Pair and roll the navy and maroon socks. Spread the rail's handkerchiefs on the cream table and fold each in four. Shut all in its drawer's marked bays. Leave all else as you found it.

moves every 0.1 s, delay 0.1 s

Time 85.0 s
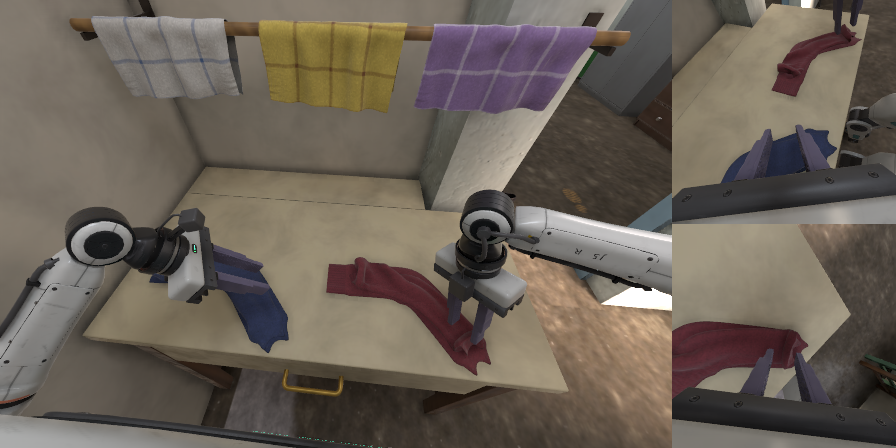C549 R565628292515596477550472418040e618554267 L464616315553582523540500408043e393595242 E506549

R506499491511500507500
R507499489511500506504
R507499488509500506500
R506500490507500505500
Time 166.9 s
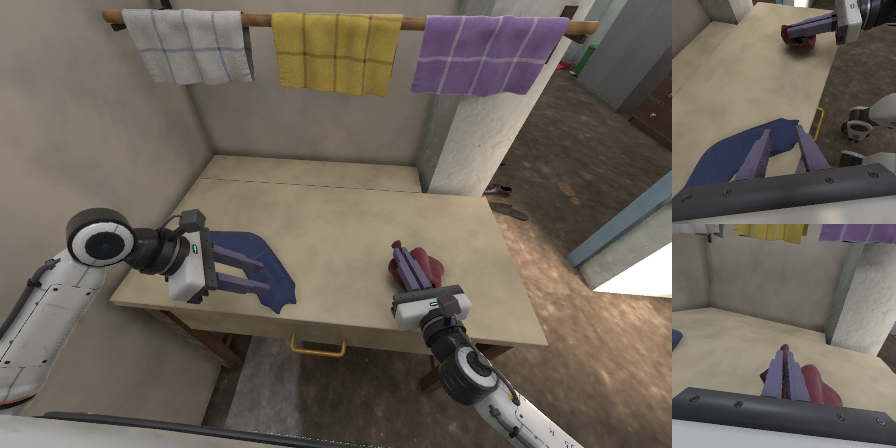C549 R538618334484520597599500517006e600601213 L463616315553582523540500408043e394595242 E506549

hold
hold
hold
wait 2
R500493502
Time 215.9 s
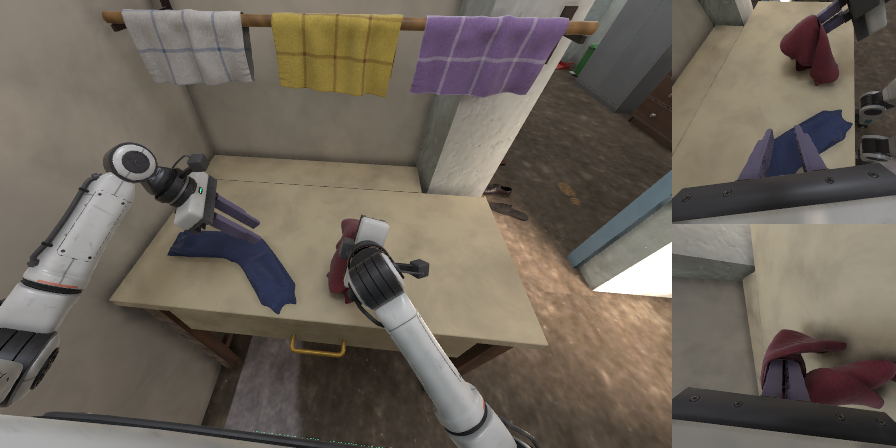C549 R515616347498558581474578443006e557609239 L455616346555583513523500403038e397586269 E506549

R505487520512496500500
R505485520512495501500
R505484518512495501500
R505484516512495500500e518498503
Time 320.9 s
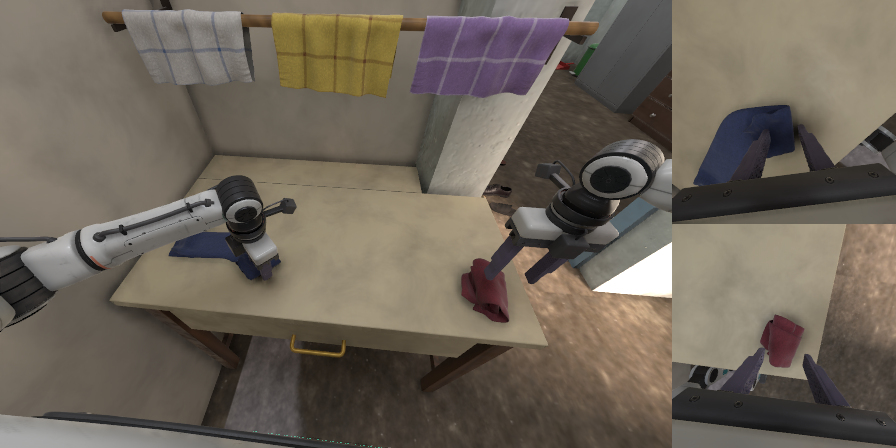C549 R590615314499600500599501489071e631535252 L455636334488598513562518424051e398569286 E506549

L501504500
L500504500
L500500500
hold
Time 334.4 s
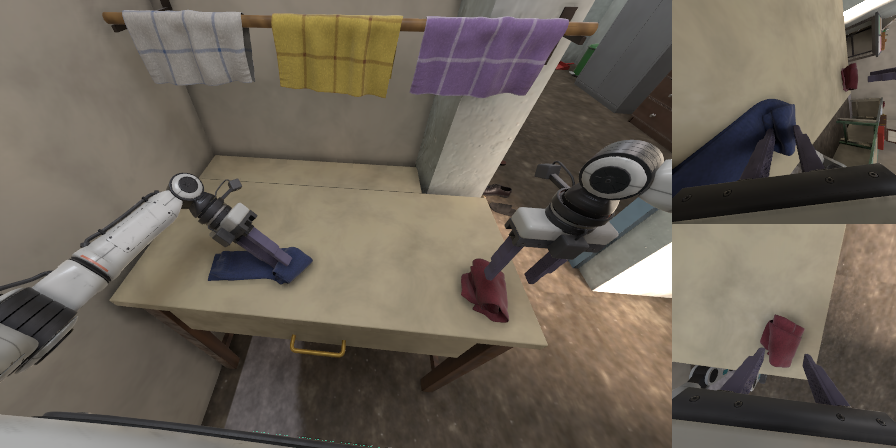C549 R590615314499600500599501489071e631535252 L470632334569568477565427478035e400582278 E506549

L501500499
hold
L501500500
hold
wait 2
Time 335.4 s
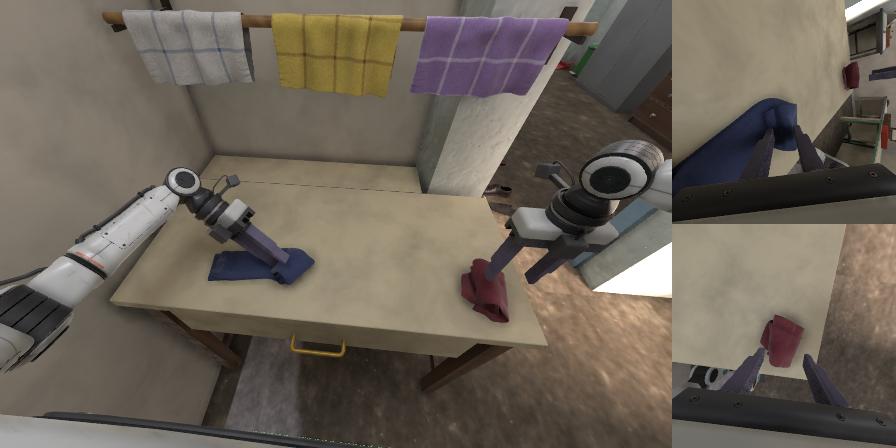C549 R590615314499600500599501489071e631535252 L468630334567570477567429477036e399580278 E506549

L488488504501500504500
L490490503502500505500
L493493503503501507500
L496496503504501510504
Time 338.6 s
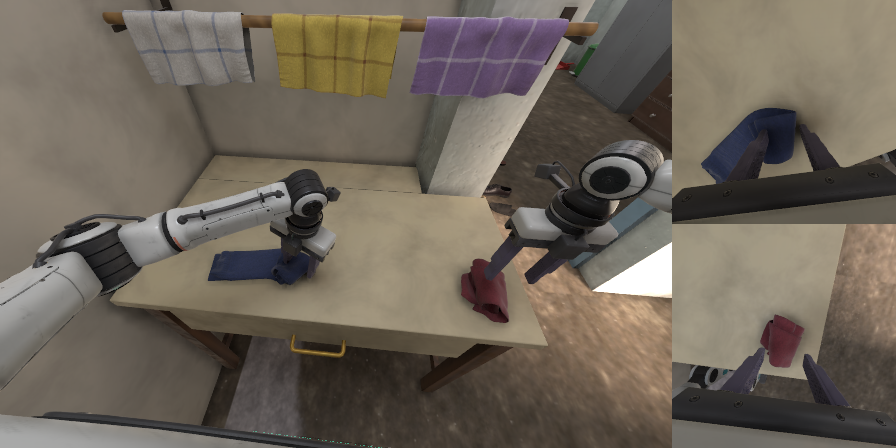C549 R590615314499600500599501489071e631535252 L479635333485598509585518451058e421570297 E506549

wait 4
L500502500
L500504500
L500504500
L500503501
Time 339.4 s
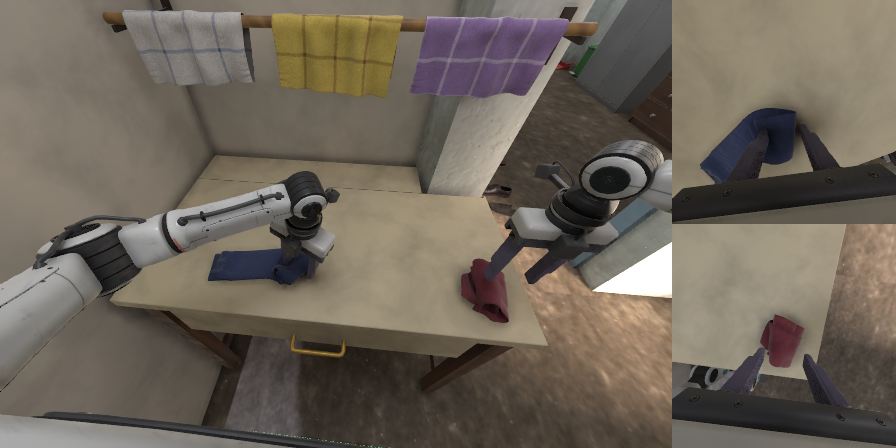C549 R590615314499600500599501489071e631535252 L479636333485598509585518451058e420571297 E506549

L500504500
L500504500
L500504500
L500500500
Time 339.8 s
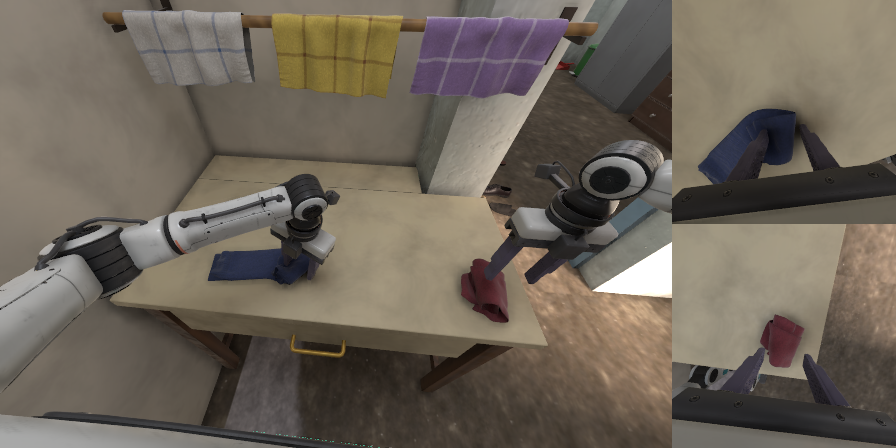C549 R590615314499600500599501489071e631535252 L479637333485598509585518451058e421571297 E506549

hold
hold
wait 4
L500501501500500499485
L498501502
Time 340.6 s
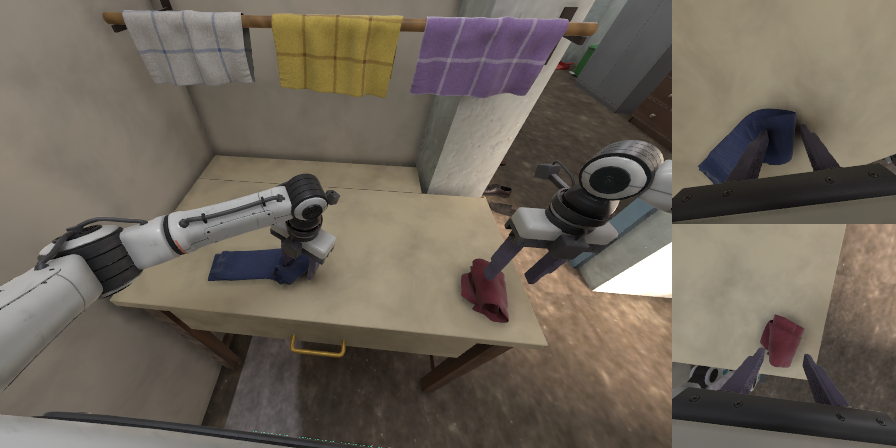C549 R590615314499600500599501489071e631535252 L479637333485598509585518451058e421571297 E506549

L496501502500500500471
L495501502
L496501502500500500490
L496501502500500500490
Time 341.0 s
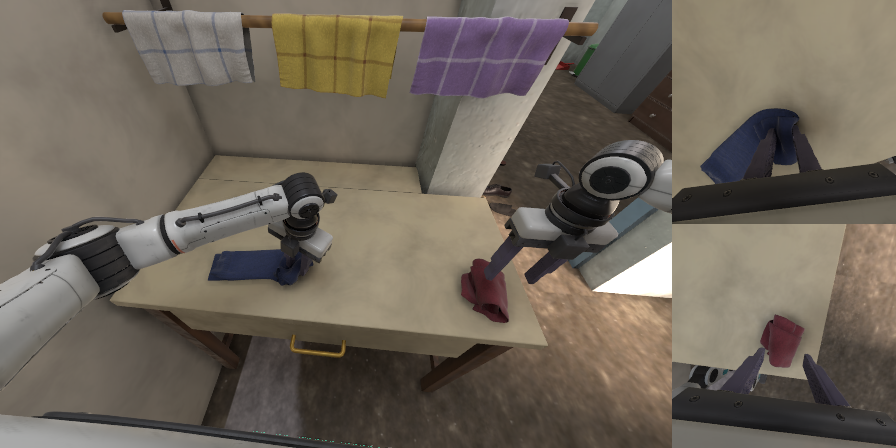C549 R590615314499600500599501489071e631535252 L477637334485598509585518451029e420571296 E506549

L495501503500500500490
L494502503499500500490
L495502503
L497501502500500500500
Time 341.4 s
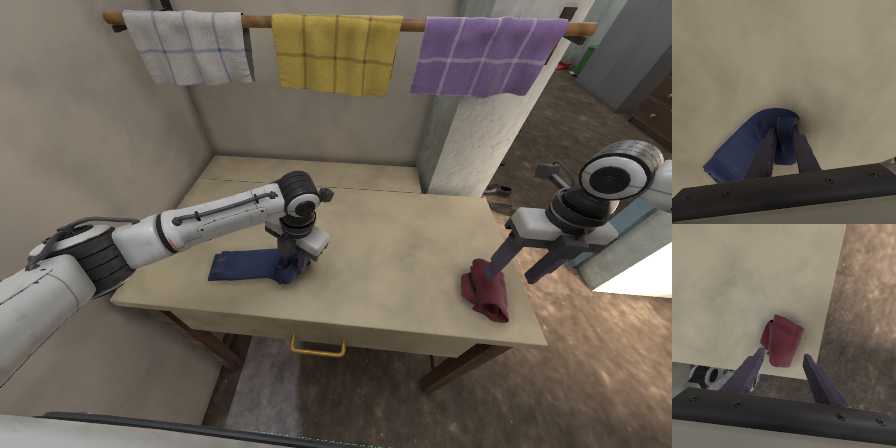C549 R590615314499600500599501489071e631535252 L475637335485598509585518450020e418571296 E506549

L499501500500500500490
L499502500500500500490
L500502499500500500494
L500502499500500500494
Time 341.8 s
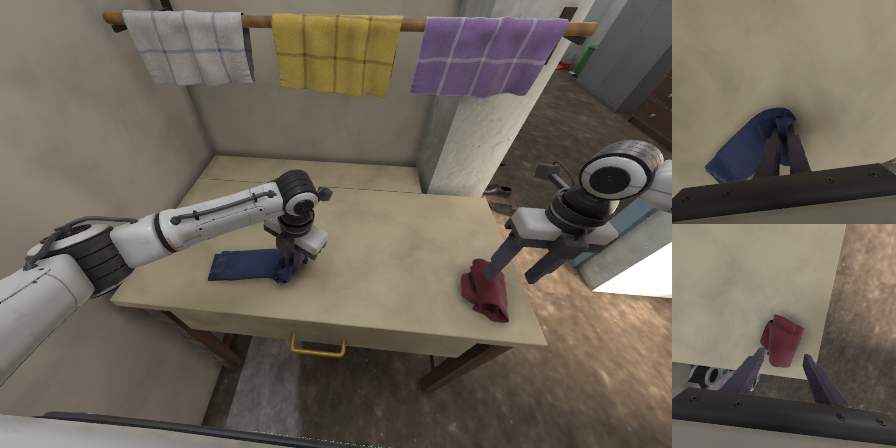C549 R590615314499600500599501489071e631535252 L475637336485598509585518450010e418571296 E506549

L500502499500500500495
L500502499499500500495
L500501499499500499495
L500498500498498496500
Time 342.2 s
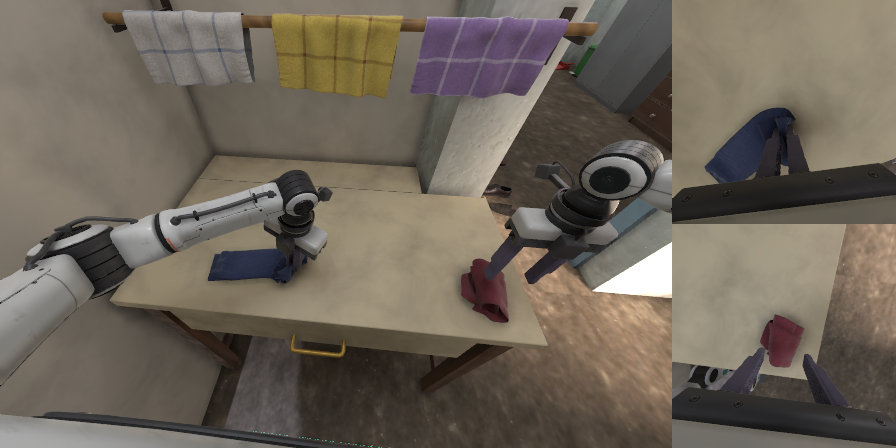C549 R590615314499600500599501489071e631535252 L475637336485598509585518451010e418571296 E506549

L500495500496496493500
L499493500495494491500
L498491500495493489500
L496491501495493488500
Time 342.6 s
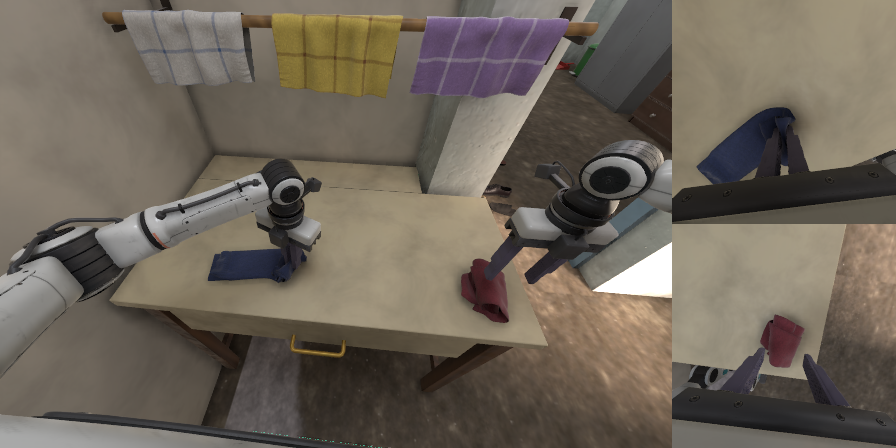C549 R590615314499600500599501489071e631535252 L475634336495600502590505456010e415570295 E506549

L495491502495492488500
L492491503495490488500
L489492504495489488500
L487494504496489487500
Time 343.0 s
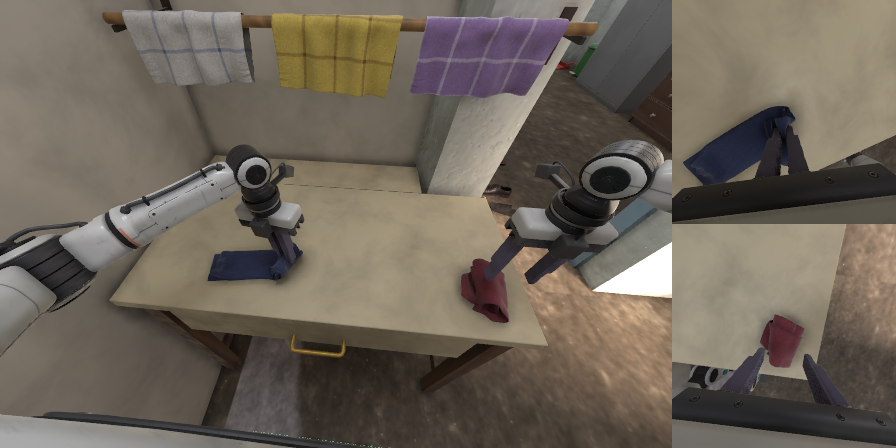C549 R590615314499600500599501489071e631535252 L472630337514599495594485469010e407570291 E506549

L487496504497490487500
L487499504497490486500
L487502503497490486500
L487504502498490486500
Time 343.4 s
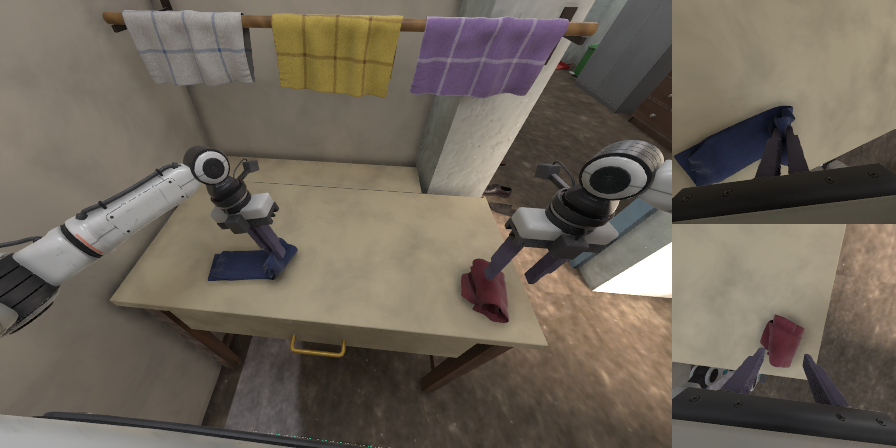C549 R590615314499600500599501489071e631535252 L466629338535594494592465485009e398571284 E506549

L487505501499490487500
L489505501499491487500
L490505501499493487500
L491507501500494489500
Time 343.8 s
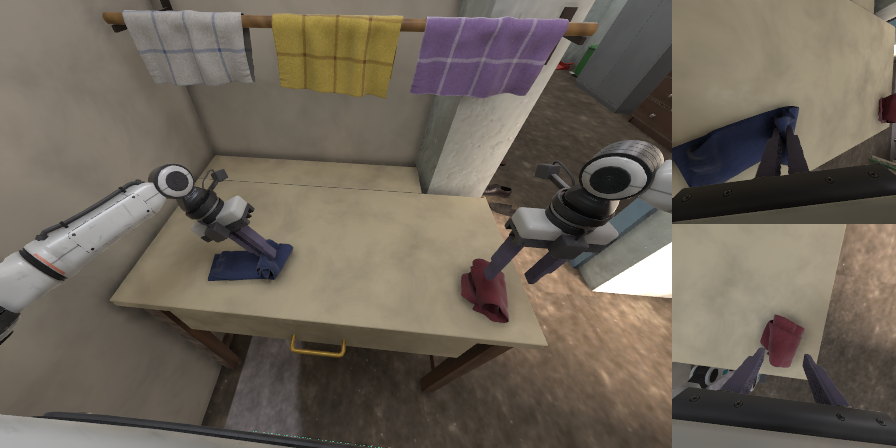C549 R590615314499600500599501489071e631535252 L461631339554584498584446498009e390573275 E506549

L493507500500494490500
L495507500500495491500
L496506500500496493500
L498504500500498496500
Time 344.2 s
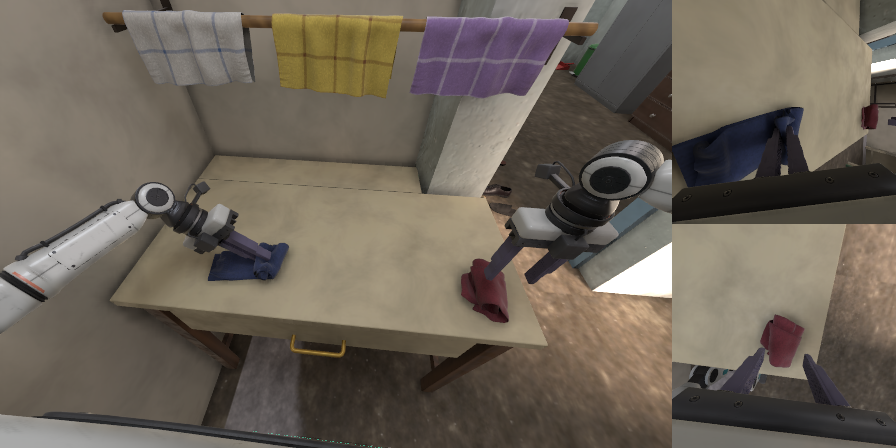C549 R590615314499600500599501489071e631535252 L458634339565576503576435504009e386576268 E506549

L499502500
hold
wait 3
L501499500500500500508
L502498500500500500510
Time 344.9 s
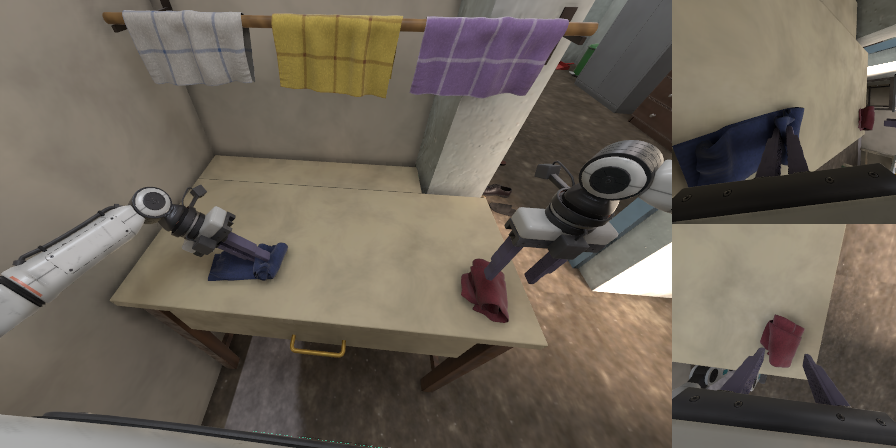C549 R590615314499600500599501489071e631535252 L457635339567574503574433505009e386576267 E506549

L502497500
L502497500500500500517
L502497500
L502497500500499500508e497496501
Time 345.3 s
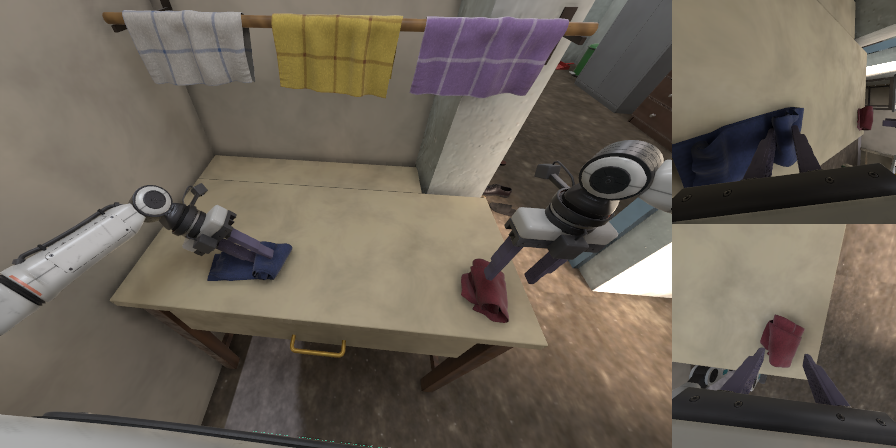C549 R590615314499600500599501489071e631535252 L458633339567574504574433504032e386576267 E506549

L502497501
L502498500
hold
hold
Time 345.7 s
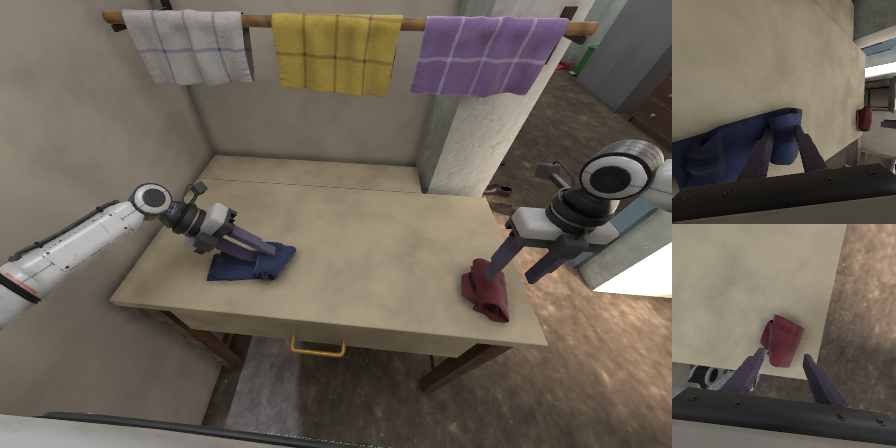C549 R590615314499600500599501489071e631535252 L459632339567574504574433505040e385575267 E506549

hold
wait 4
L495496500500500501500
L490491500500500503500
L487488500500500504500
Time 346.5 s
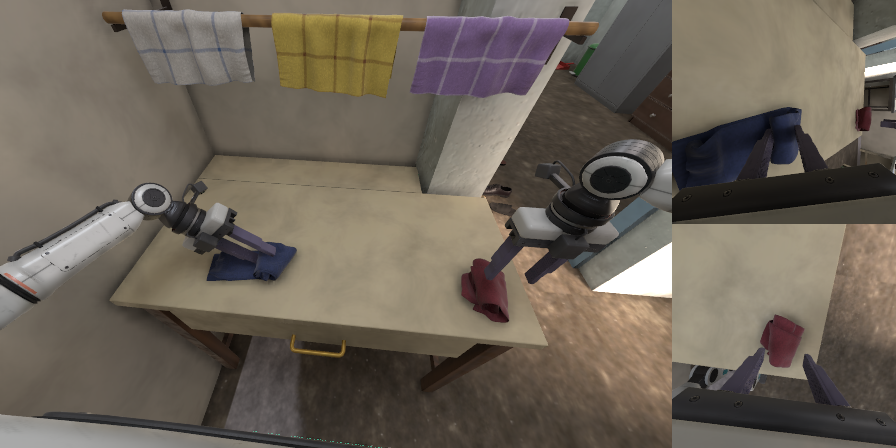C549 R590615314499600500599501489071e631535252 L458631339566575504574433505040e385574267 E506549

L487488499500501504500
L489488500500501505500
L491489500500500506503
L493493499500501509500
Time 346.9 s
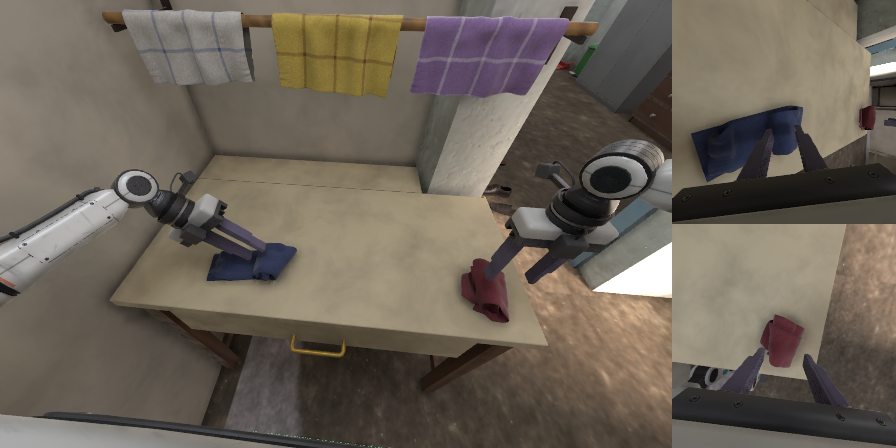C549 R590615314499600500599501489071e631535252 L453626339561579504579439504040e382570267 E506549

L496496499500503513506
L499497499500504516500
L500497499501505518503
L501497499501505518500
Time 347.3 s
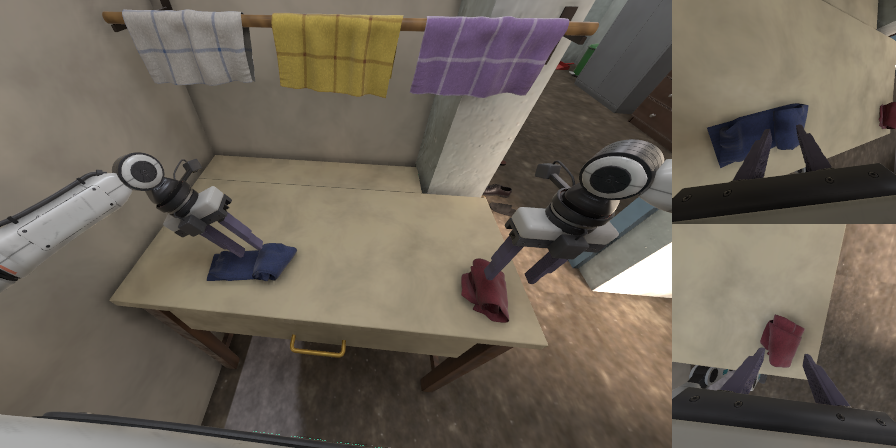C549 R590615314499600500599501489071e631535252 L451623339546589502589454501046e383567272 E506549

L504498499501504518503
L507498499500504518500
L509498499500504517500
L511498499501504516500
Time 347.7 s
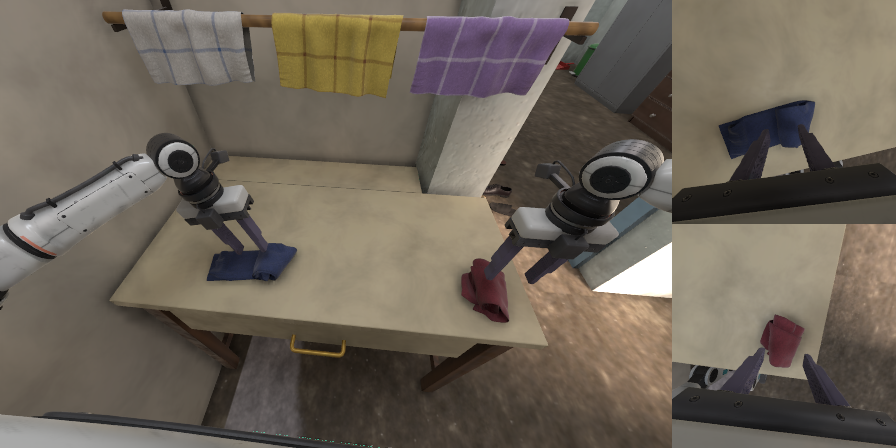C549 R590615314500600500599500489071e631535252 L453622338520598501598480494051e390566281 E506549

L512498499501504515505
L514499499500504514500
L515499499500503513500
L515499500501503511500e525492518
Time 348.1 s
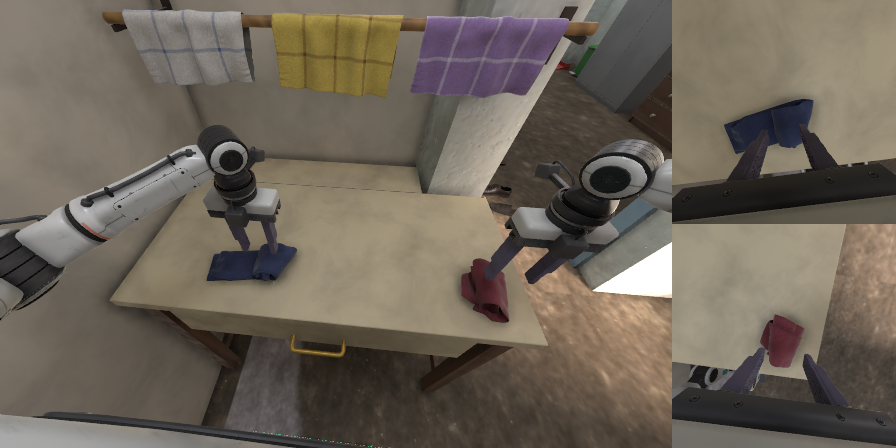C549 R590615314500600500599500489071e631535252 L458622338496600502599504488056e402566291 E506549

L513499500501503509500e520487516
L508499500500501505500e512491510
hold
L500500500500500500500
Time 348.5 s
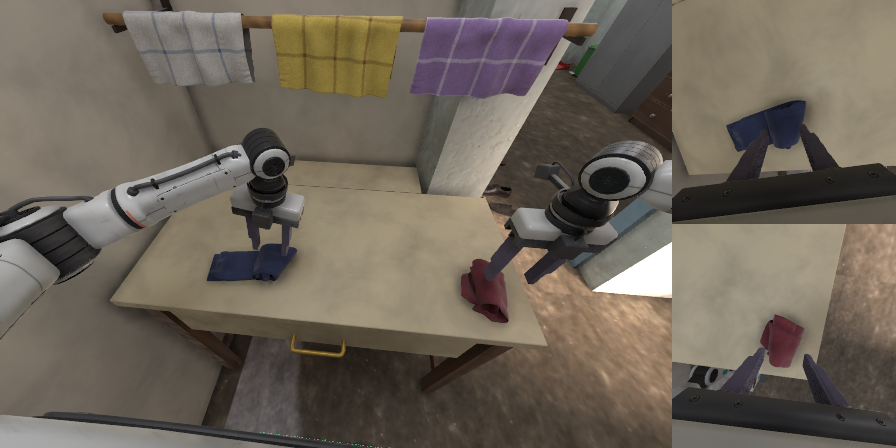C549 R590615314499600500599501489071e631535252 L463621338483598503597518485056e411563297 E506549

L499500500
L501502500500500500504
L505512500500502500500
L509522500500504500507
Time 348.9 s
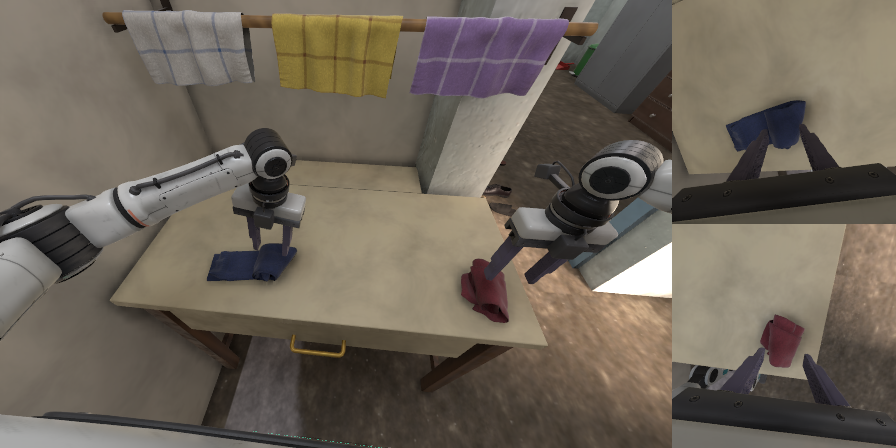C549 R590615314499600500599501489071e631535252 L464622338483598503597518485057e411563297 E506549

L509526500500504499500
L507524500500504499500
L502518500500503500500
L498512501
